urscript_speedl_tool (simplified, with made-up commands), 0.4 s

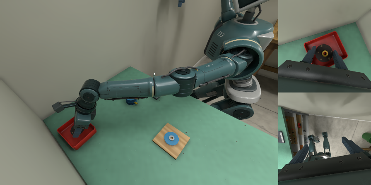R 265 185 1001, 0 100 0, 39 0 92, 110. L -272 469 283, -51 85 -14, -28 -1 96, 56. Base. Camera 521, -2 70 71, 100 3 0

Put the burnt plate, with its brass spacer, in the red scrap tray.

right: speedl(in_tool([0.000, 0.000, 0.000, 0.00, 0.00, 0.00]), a=5)
right: rq_move(0)
left: speedl(in_tool([-0.039, 0.004, 0.067, 0.00, 0.00, 0.00]), a=5)
left: rq_move(148)
set_base([0.000, 0.000, 0.000])
